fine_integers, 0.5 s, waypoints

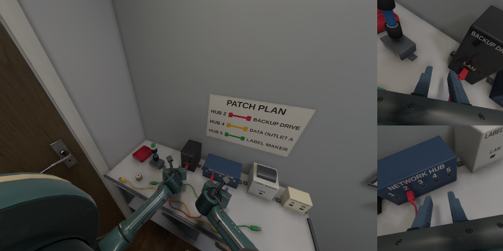R 492 19 845, 76 -21 -61, -26 -96 0, 31. L 502 281 846, 72 37 -59, 45 -89 0, 31. Base. Camera 111 35 1436, 77 33 -55, 39 -92 0
49218,1939,84480,26923,-3574,13225,3051,50241,28075,84582,-25555,-6078,-12941,3051,0,0,0

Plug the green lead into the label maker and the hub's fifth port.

44845,-5613,83328,24899,-7296,12389,3051,46367,32521,83440,-21039,-12496,-10644,3051,0,3,0
